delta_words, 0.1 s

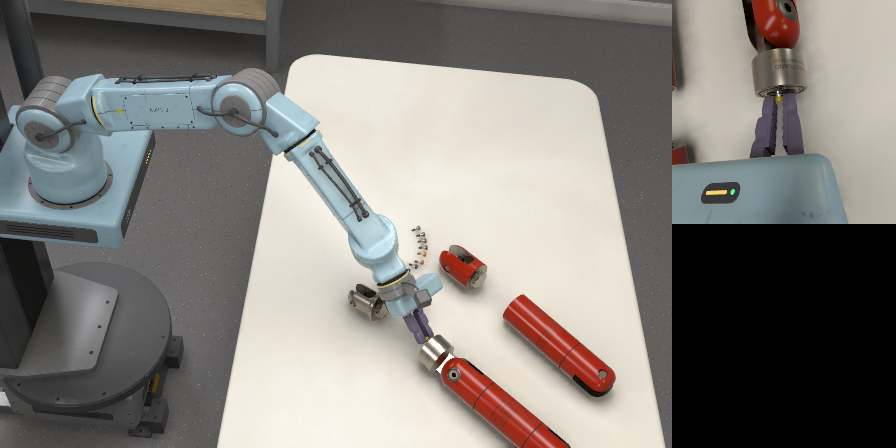R 232 1268 891, 50 68 -54, -74 0 -68, 8. Base. Camera 1317, 5 74 67, 100 -6 0

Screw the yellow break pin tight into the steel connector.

R up 2 near 1 tipaway 0 close 2 B500500500
